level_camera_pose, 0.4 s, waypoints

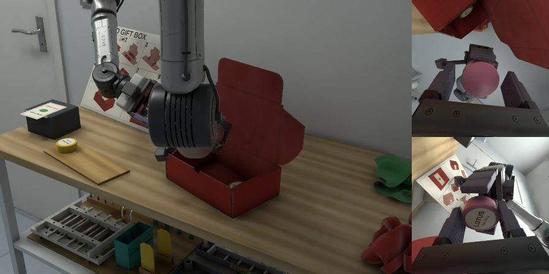R -102 447 1125, -66 0 75, -53 -71 -47, 56. L -115 445 1139, 80 24 -55, 53 -71 46, 78. Base. Camera 1472, 0 42 91, 100 0 0
R475612531434500575447429453056 L471611535580524445553429546078 B500500500

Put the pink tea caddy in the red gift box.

R486615522434541563428441464052 L447613546573555459568445548078
